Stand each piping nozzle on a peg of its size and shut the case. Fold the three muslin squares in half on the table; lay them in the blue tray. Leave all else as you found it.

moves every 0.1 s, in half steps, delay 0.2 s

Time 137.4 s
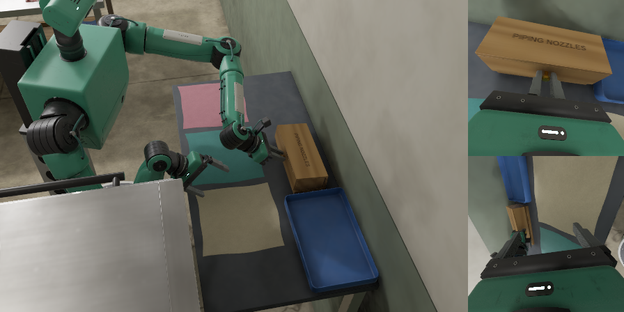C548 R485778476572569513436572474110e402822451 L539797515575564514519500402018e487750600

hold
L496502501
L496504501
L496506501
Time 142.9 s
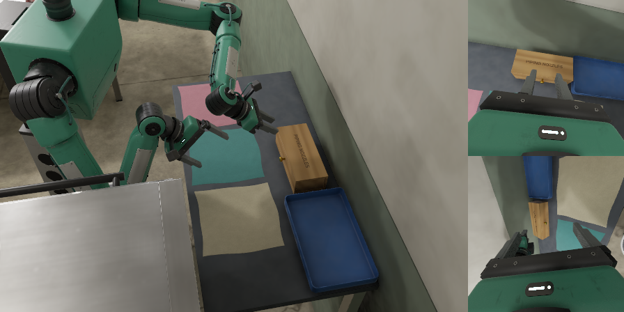C548 R484739476572569513436572474110e404784450 L530754514575564514519500402040e487711599

R499460503e506456500 L498460501e498466494
R497460503e508456499 L498458501e498464494
R496460501e506458500 L496462501e498466494
R496458501e509456501 L496460501e498466494
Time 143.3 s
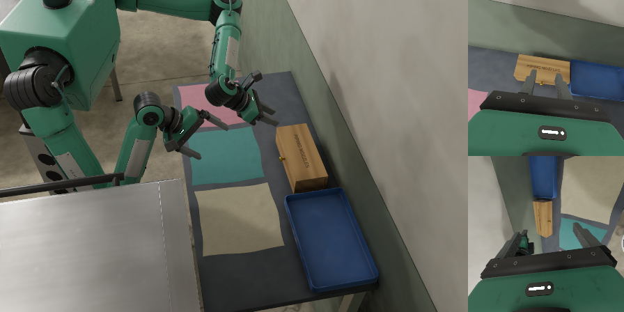C548 R485731476572569513436572474110e404775450 L530746514575565514519500402040e487702599

R497458503e509456501 L497460503e498466494
R499462503e506456500 L497460503e498466494
R499462503e506458500 L496462501e498466494
R497462503e506458500 L496462501e498466492
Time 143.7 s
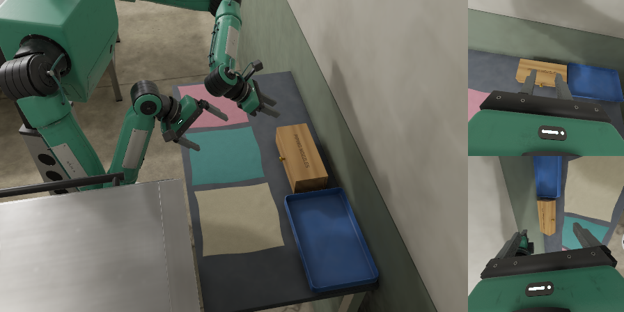C548 R484721476572569513436572474110e404766450 L530736514575564514519500402040e487693599

R497458503e508456499 L496460501e498464494
R496458501e510454499 L497458503e498464494
R496460501e509458501 L497460503e498466494
R499468503e503462501 L496468501e498470492
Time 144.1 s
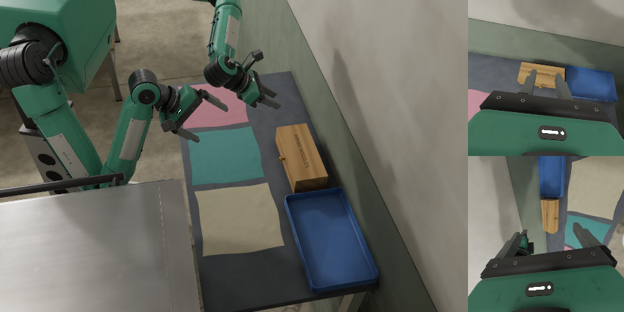C548 R484712476572569513436572474110e404757450 L530727514575564514518500402040e487684599

R499476503e495466504 L496476501e498474492
R497484503e499476503 L496486501e498484492
L496494501
hold
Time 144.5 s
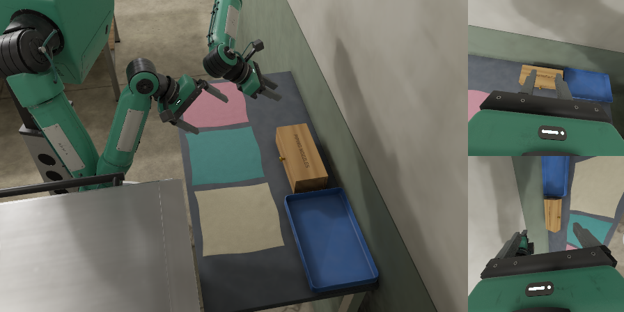C548 R484706476572569513436572474110e401750451 L530721514575564514519500402040e487677599

hold
R498498501
hold
hold
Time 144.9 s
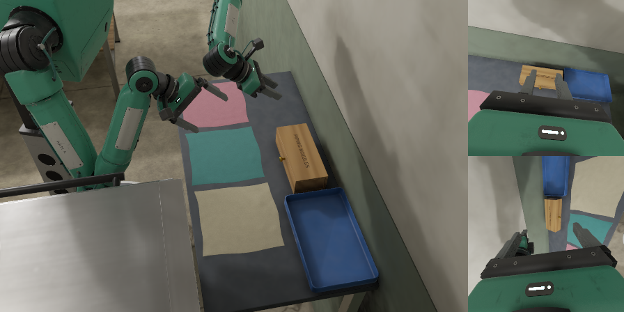C548 R485706476572569513436572474110e402750451 L530721514575565514519500402040e487677599

L497498503499502498500
L499498503499506498500
L501498502500510500500
L501496502500516500500
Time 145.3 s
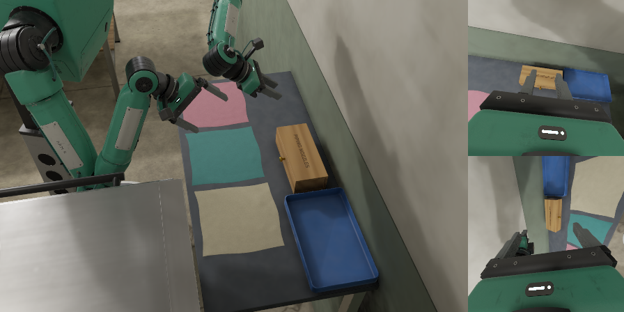C548 R484706476572568513436572474110e402750451 L530721514576564513517500402040e487677600

L501492502497522499500
L503490501497528499500
L504490501497532499500
L504490501497534497500e499490542
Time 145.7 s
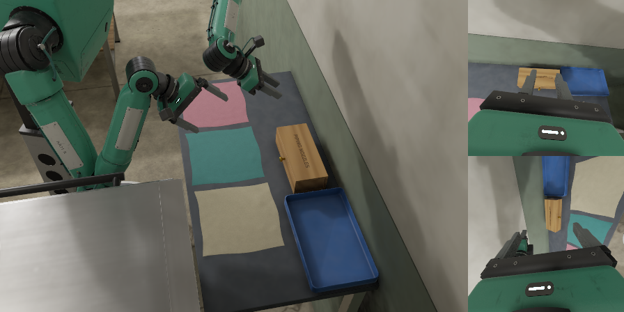C548 R485706476572568513436572474110e402750451 L531719513577564502503499400040e487676607

L504488501499536496500
L503488501499536498500
L503488501497536499500
L502488499497536499500
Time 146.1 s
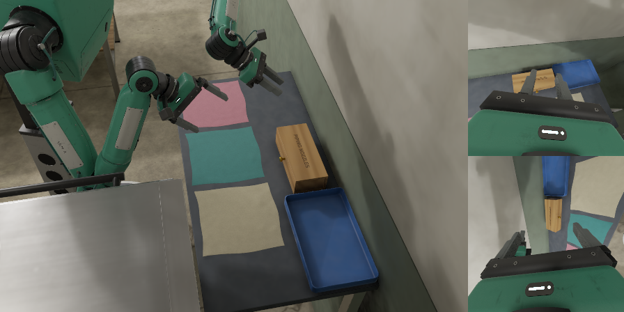C548 R485706476572568513436572474110e402750451 L533716513576562478474498403040e487672619

L501488502497536499500
L500488500497536497500e493490536
L500488500497536497500e493484532
L501488502497536499497
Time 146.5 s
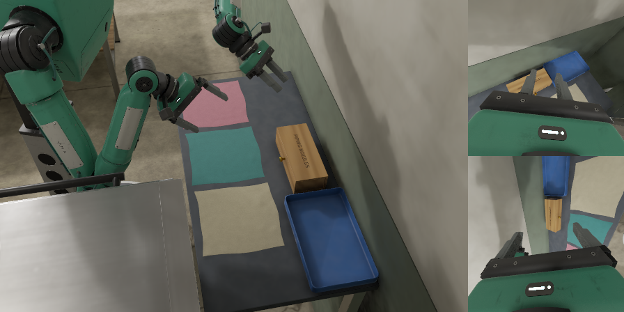C548 R485706476572568513436572474110e402750451 L534714513568560457449497414040e485670630

L499490503497534499500
L499488503497536497500
L499488503499536496500
L497490503499536498500
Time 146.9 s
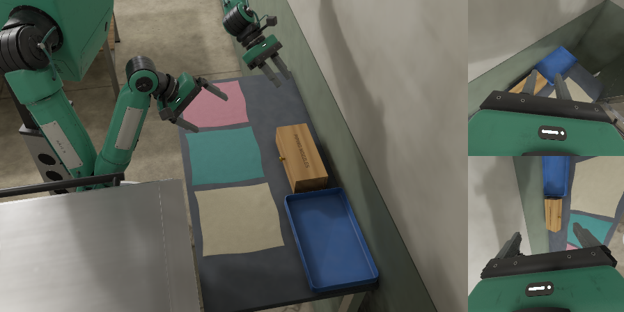C548 R485706476572569513436572474110e401750451 L535711513555557439427497432037e482666638

L494490502497536499500
L492490502497536499500e503444489
L492488502499532498500e504468486
L499488503499528496500
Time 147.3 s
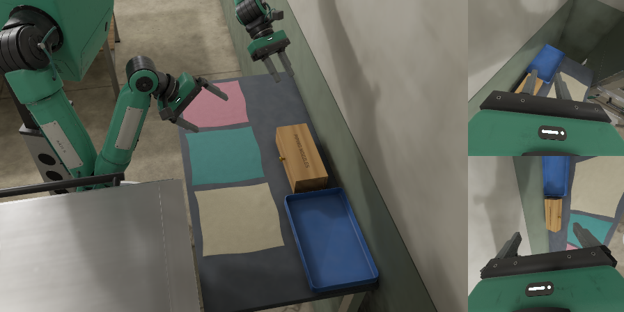C548 R485706476572569513436572474110e401750451 L535708514539556427413498451037e481656642

L496490501499528496500
L494492500499526498500e507574489
L492496501498522501500e506574487
Re511496501 L492494501497518499500
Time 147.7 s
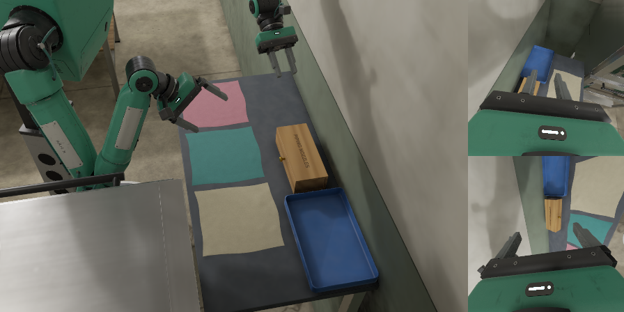C548 R485706476572569513436572474110e402750451 L535706514521554419403499474037e480658643

L494496500499514498500
L494496500499510498500
hold
hold
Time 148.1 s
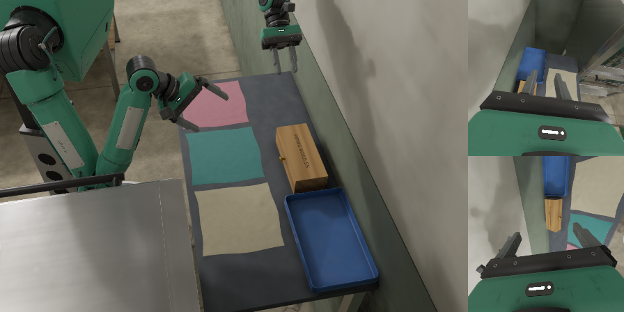C548 R485706476572569513436572474110e402750451 L535705515512553416401499485037e480664644

hold
hold
hold
L494498500
L495498497
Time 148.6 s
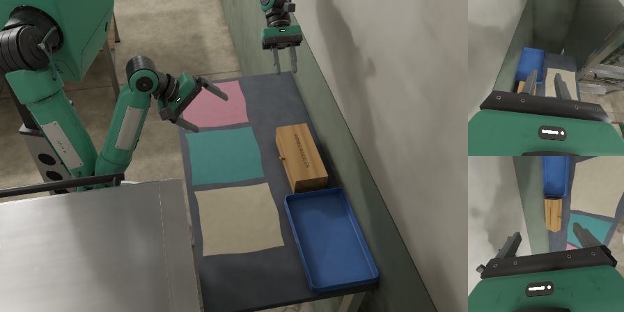C548 R485706476572569513436572474110e402750451 L535705515512552416401500485037e480665644

hold
L496498499
hold
hold
R497504503500498500500e507492489 L495504504503498501500
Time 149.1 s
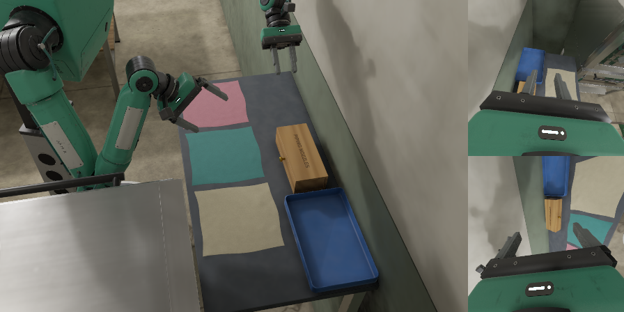C548 R485706476572569513436572474110e402750451 L535704514512552416401500485037e480664644

R498508507499496503495e506490479 L493508511505496503500
R499514511497494503500e507488477 L489514518507492502500
R501518516495492504493e509488474 L486522528509488503500
R501526523494490508500e510482467 L483528539514484506500
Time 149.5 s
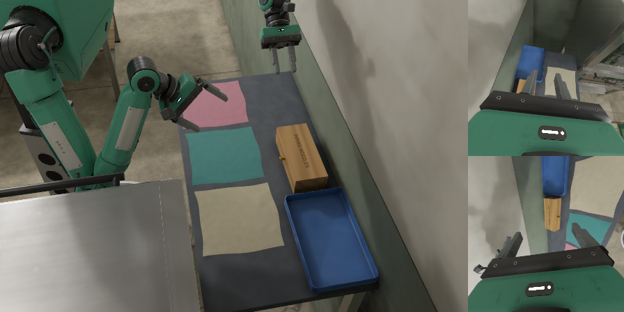C548 R485707477570570514435571471105e401749447 L534706517514555418402498482037e480662645

R502532527492488509492e512476458 L480536548518480509500e499480503
R503536530493484511500e514474458 L475542554520478508500
R502540533491482511492e519472462 L473546561522476510503
R503540535491482511500e524470465 L473546561523474512500
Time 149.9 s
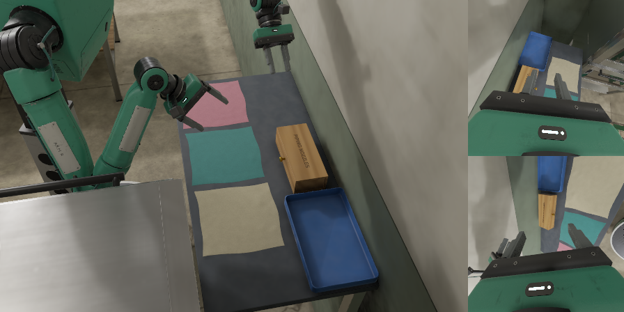C548 R486715484563576517434563460082e401745439 L530715529523567429406496466037e477653650

R505542534491482511493e528470468 L471548562523474512500
R505540534491482511500e531468473 L473548561522474510500
R503542535492482513492e534468476 L473548561523474512500
R502542533491482511500e536468480 L471550560523474512500
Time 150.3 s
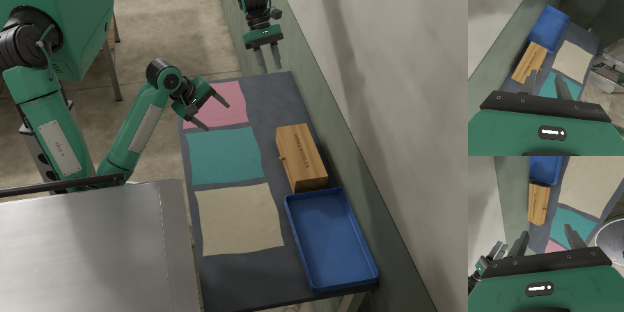C548 R488723490554582518435555448075e405739431 L526724540528578444414495449040e474645652

R499506498503500501492 L500496487497504499500
L509478457489516493503
L502490480
L493500498500500500500
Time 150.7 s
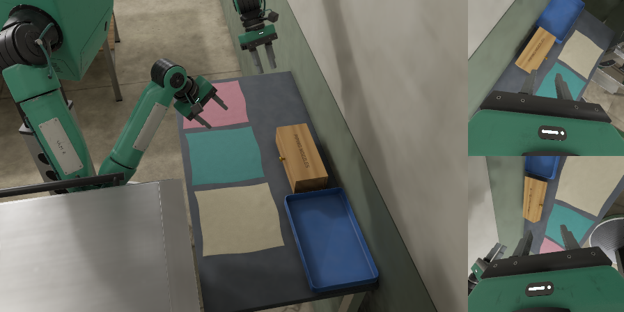C548 R487726493552583519434553446059e405739430 L525726543529580448416496446040e474645653

L495500497
hold
B500503507
B500509521
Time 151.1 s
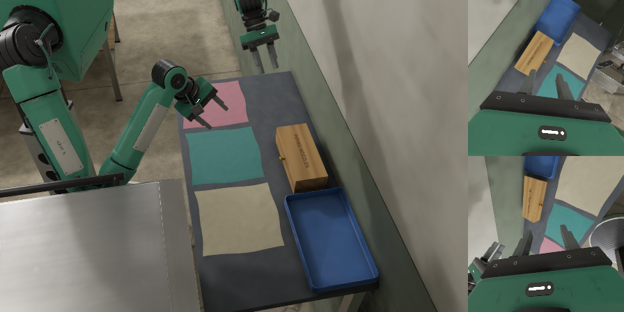C548 R487725493552583519435553446059e405739430 L525726543529580448416495446043e474645653

B501516536
B501522550
B501527561
B500529567
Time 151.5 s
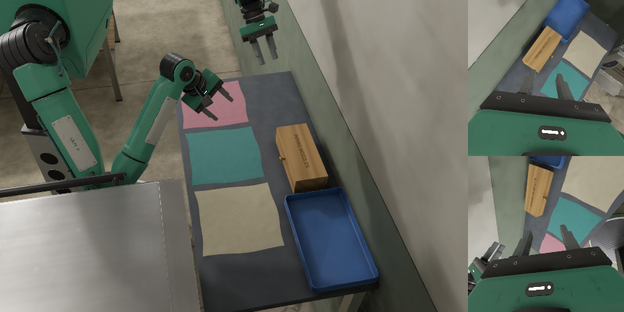C548 R495726516549583526442553439059e418739442 L526726571535580452423496436043e464645670

B500530568
B500528566
B501525560
B501521550
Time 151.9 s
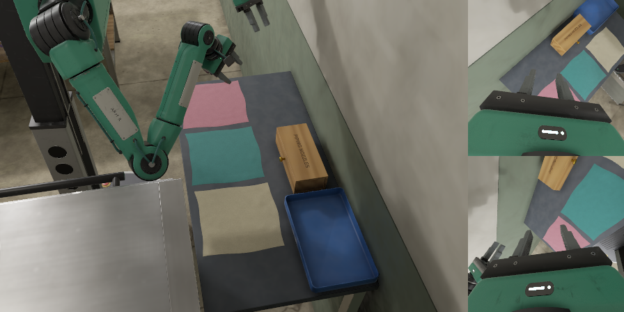C548 R499725553544583534454553429059e440739468 L520726613543580459436495423043e438645701

B500516537
B500509521
hold
hold
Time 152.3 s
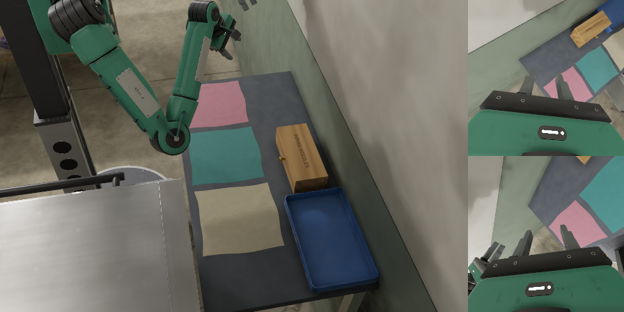C548 R498725577540583538463553424059e449739485 L512726638548580464445495416043e421645716

hold
hold
hold
hold
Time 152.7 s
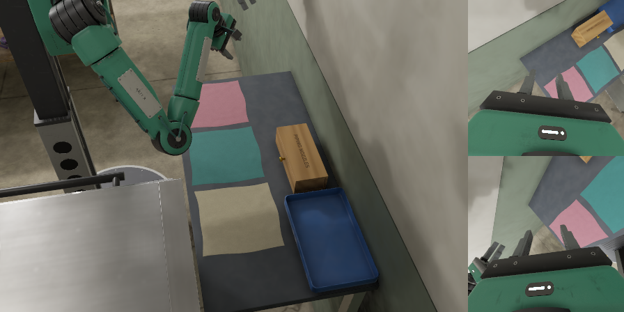C548 R499726575540583539462553424059e449739485 L513726636548580464445496416043e421645716

hold
hold
hold
R497506497498498501483e515490500 L494506496501498502500
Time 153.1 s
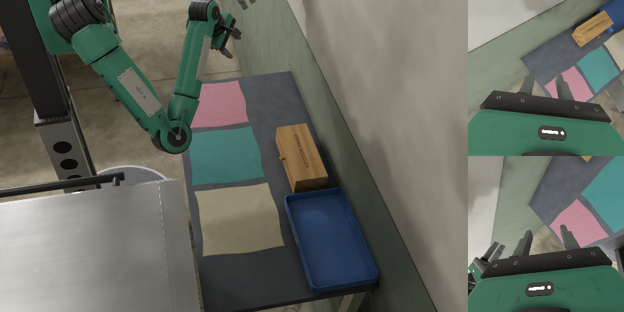C548 R499725575540583539462553424059e449739485 L512726637548580464445495416043e421645716

R498510501496496501500e520482491 L492512496501496504500
R503518501494492502500e525474488 L490520495504492507500
R502528499491488505500e522478491 L488528495505486509500
R502538499488484508500e520486502 L487538492504482513500
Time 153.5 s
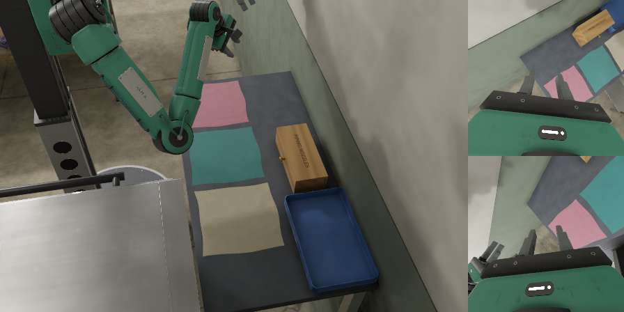C548 R499728576537585537465550421042e452736482 L512729636546583468449495414043e422645715

R504546501486480509500e518490509 L484546488506478519500
R505552503483478507500e519490513 L480552490509476520500
R505556503480476509500e523490518 L479554488509474522500
R505556503480474511500e526490521 L478556490507474523500
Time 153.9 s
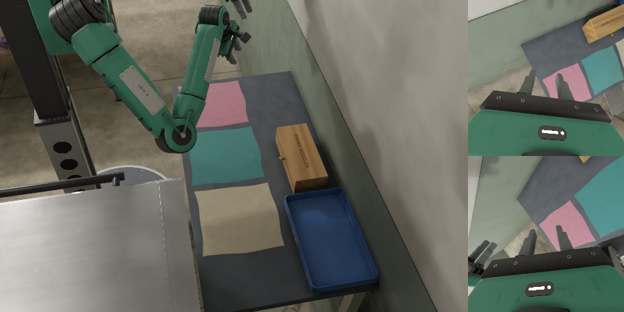C548 R501737576527591532474540412042e454734481 L509738635540589478463493407043e429646710

R505556503480474511500e526490523 L478556490507474523500
R504556501480476509500e526490527 L477556488509474522500
R504554501482476508500e524490530 L479552488509472522500
R504556501482476510500 L480554490509472522500
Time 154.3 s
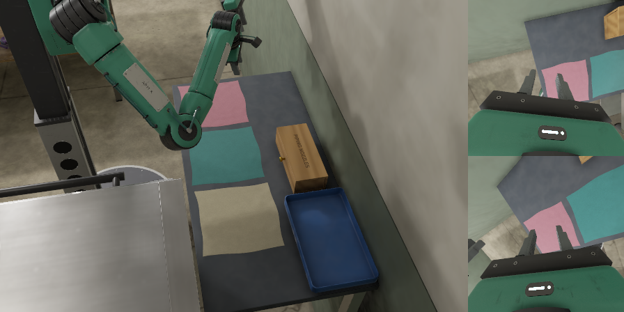C548 R503751577514597520491522403042e458732484 L505751632525596492486495401043e437649701

R504556499480476511500 L480556492507474521500
R504564501482478508500 L482564491506478519500e537550452
R507572502485482507500 L484572488506480517500e537558450
R506582500489486506500 L485580486502484512500e529570453
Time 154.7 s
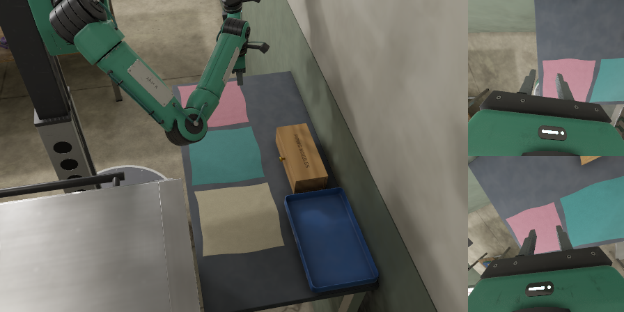C548 R505765577504600508507508401042e461730488 L502765630510600500506499400043e445655693

R506588500492490502500 L486588488501488508500
R503582501494492502500 L489582491500492506500
R502570499494494502500e499510536 L491570492499494504500
R502556499496494501500e499510536 L493556492499494504500e505570475
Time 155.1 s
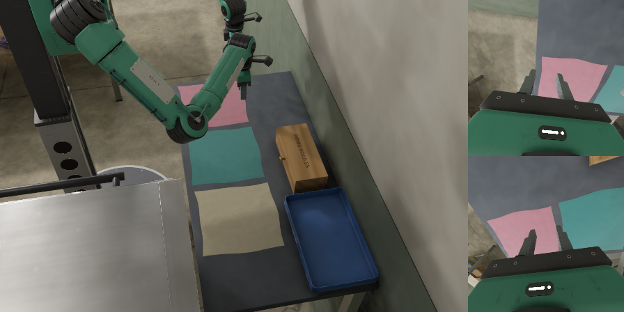C548 R507783577501600502515502401042e460732491 L500783628502600501515500401043e449668686

R498544501498496501500 L494544494e498572482
R497530499498498501500 L495530497501498502500e496556487
R497518499 L496518499500498500500e500540485
L495508497e503524484
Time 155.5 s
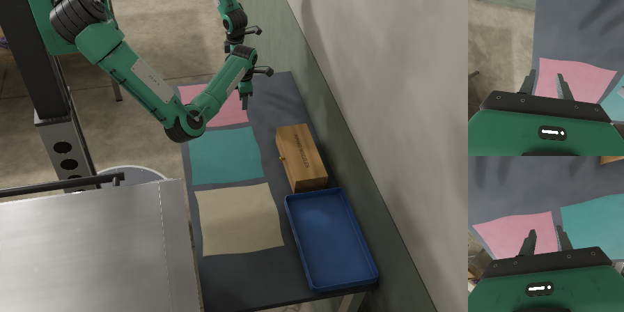C548 R507791577500600500517500402042e458735494 L499791627500600501517501401043e449678684

R498502501
hold
hold
hold
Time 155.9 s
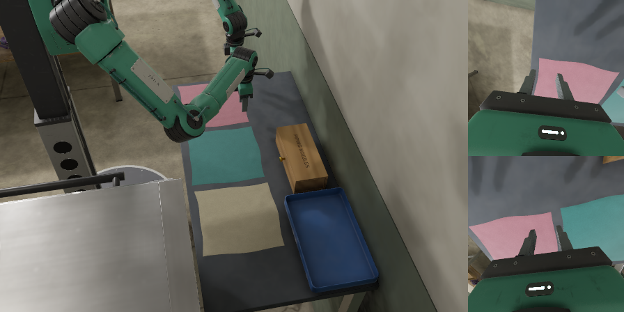C548 R508792577500600500517500402042e458735494 L499792626500600500518500402043e449679684

hold
L497502503
R496500499
hold
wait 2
